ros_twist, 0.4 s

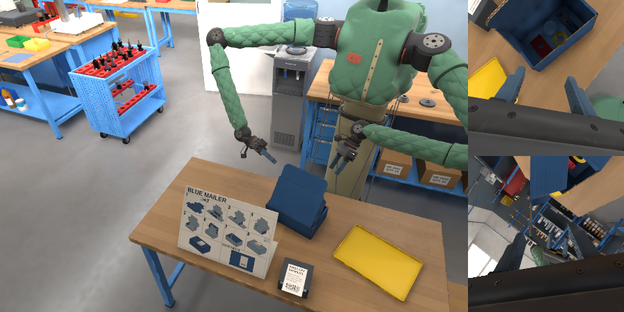R 625 -182 234, 10 94 -31, -63 -18 -75, 65. L 518 86 238, 57 -19 -80, -71 -61 -36, 62. Base. Camera 1587 370 1212, -58 -48 -65, -61 79 -4

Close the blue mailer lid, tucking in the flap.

right_twist: {linear: {x: 0.053, y: 0.144, z: 0.010}, angular: {x: 0.69, y: 0.56, z: 0.11}}
right_gripper: {position: 0.060}
left_twist: {linear: {x: 0.013, y: -0.068, z: 0.076}, angular: {x: 0.48, y: 0.28, z: -0.56}}
left_gripper: {position: 0.073}
cmd_vel: {linear: {x: 0.000, y: 0.000}, angular: {z: 0.000}}
